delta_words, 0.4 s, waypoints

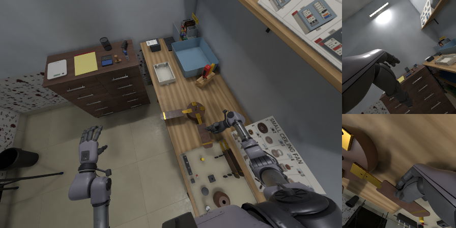R 272 846 252, -95 22 -22, 21 98 8, 0, tips 15 40 124, 21 52 126, 5 52 125, -12 43 55, -28 40 51. L -355 587 128, -10 71 70, 10 71 -70, 96, tips 15 12 123, 26 -105 124, 5 -106 125, -16 -106 122, -40 -102 103. Base. Head -18 66. Camera 915, 0 91 41, 100 0 0

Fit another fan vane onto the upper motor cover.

R left 3 away 14 tipaway 0t506536479i498477488m500483490r500500500l500499501 L right 0t500500500i500500500m500500500 B500500500 E501500
